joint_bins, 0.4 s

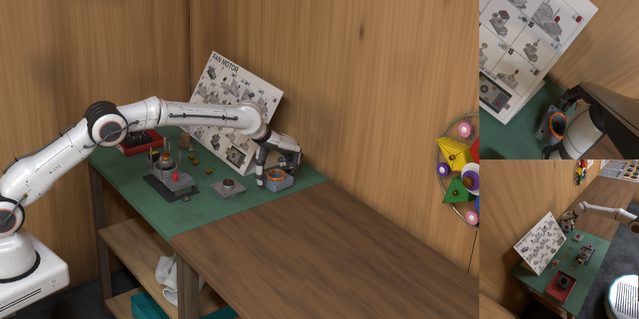R joints 20 51 52 2 46 -34, 868 -234 37, 3 0 -100, 99 -10 3, 99, tips 21 6 177, 33 127 178, 9 127 178, -14 57 94, -30 55 84. Torso joints 366. Camera -601 -1577 1217, 61 62 -49, 72 -69 2

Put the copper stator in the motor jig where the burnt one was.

129 129 126 129 130 124 183 128 130 128 128 126 128 128 126 128 128 128 128 128 128 128 128
